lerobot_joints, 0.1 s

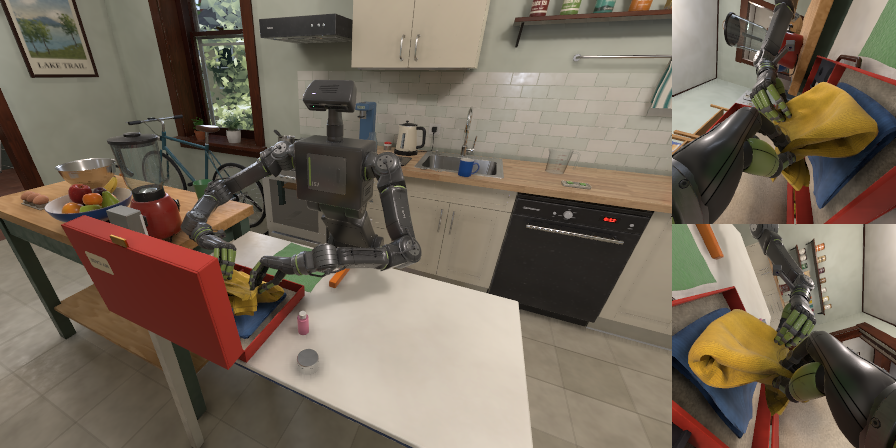R joints 49 47 -54 88 122 -44 -100, 553 -117 917, 54 45 -72, -19 89 41, 1, tips 16 36 124, 22 53 126, 2 51 127, -12 48 122, -28 49 109. L joints 43 27 -42 90 90 -48 -80, 553 3 915, 53 -44 -73, 18 89 -41, 1, tips 17 -37 124, 22 -54 126, 9 -53 126, -13 -48 122, -28 -49 109. Torso joints 399. Base. Camera 1090 490 1469, -81 -37 -45, -42 91 1
{"right_j1.pos": 49.5, "right_j2.pos": 46.8, "right_j3.pos": -53.8, "right_j4.pos": 88.5, "right_j5.pos": 121.5, "right_j6.pos": -43.7, "right_j7.pos": -100.3, "right_grip.pos": 1, "right_thumb_x.pos": 15.8, "right_thumb_y.pos": 36.3, "right_thumb_z.pos": 124.4, "right_index_x.pos": 21.6, "right_index_y.pos": 53.2, "right_index_z.pos": 126.5, "right_middle_x.pos": 2.0, "right_middle_y.pos": 51.2, "right_middle_z.pos": 126.5, "right_ring_x.pos": -12.4, "right_ring_y.pos": 47.6, "right_ring_z.pos": 122.0, "right_little_x.pos": -27.6, "right_little_y.pos": 48.8, "right_little_z.pos": 109.4, "left_j1.pos": 42.8, "left_j2.pos": 26.8, "left_j3.pos": -42.2, "left_j4.pos": 89.8, "left_j5.pos": 89.6, "left_j6.pos": -47.6, "left_j7.pos": -79.5, "left_grip.pos": 1, "left_thumb_x.pos": 16.6, "left_thumb_y.pos": -36.9, "left_thumb_z.pos": 124.5, "left_index_x.pos": 21.9, "left_index_y.pos": -53.6, "left_index_z.pos": 126.5, "left_middle_x.pos": 8.9, "left_middle_y.pos": -52.7, "left_middle_z.pos": 125.9, "left_ring_x.pos": -12.9, "left_ring_y.pos": -47.8, "left_ring_z.pos": 121.8, "left_little_x.pos": -28.0, "left_little_y.pos": -49.4, "left_little_z.pos": 109.4, "t1.pos": 399.3, "forward.pos": 0.0, "left.pos": 0.0, "turn_left.pos": 0.0}

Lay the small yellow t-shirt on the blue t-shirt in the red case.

{"right_j1.pos": 49.6, "right_j2.pos": 45.3, "right_j3.pos": -54.0, "right_j4.pos": 85.8, "right_j5.pos": 122.0, "right_j6.pos": -44.3, "right_j7.pos": -102.1, "right_grip.pos": 0, "right_thumb_x.pos": 22.1, "right_thumb_y.pos": 81.8, "right_thumb_z.pos": 97.4, "right_index_x.pos": 18.0, "right_index_y.pos": 23.7, "right_index_z.pos": 111.6, "right_middle_x.pos": 5.6, "right_middle_y.pos": 36.0, "right_middle_z.pos": 118.1, "right_ring_x.pos": -12.2, "right_ring_y.pos": 47.3, "right_ring_z.pos": 121.4, "right_little_x.pos": -27.6, "right_little_y.pos": 48.8, "right_little_z.pos": 109.4, "left_j1.pos": 43.0, "left_j2.pos": 25.7, "left_j3.pos": -42.1, "left_j4.pos": 87.2, "left_j5.pos": 90.5, "left_j6.pos": -47.8, "left_j7.pos": -82.0, "left_grip.pos": 0, "left_thumb_x.pos": 21.8, "left_thumb_y.pos": -81.4, "left_thumb_z.pos": 97.8, "left_index_x.pos": 18.0, "left_index_y.pos": -25.0, "left_index_z.pos": 111.4, "left_middle_x.pos": 4.6, "left_middle_y.pos": -38.6, "left_middle_z.pos": 118.1, "left_ring_x.pos": -12.4, "left_ring_y.pos": -46.5, "left_ring_z.pos": 121.7, "left_little_x.pos": -27.9, "left_little_y.pos": -49.3, "left_little_z.pos": 109.4, "t1.pos": 399.6, "forward.pos": 0.0, "left.pos": 0.1, "turn_left.pos": 0.0}
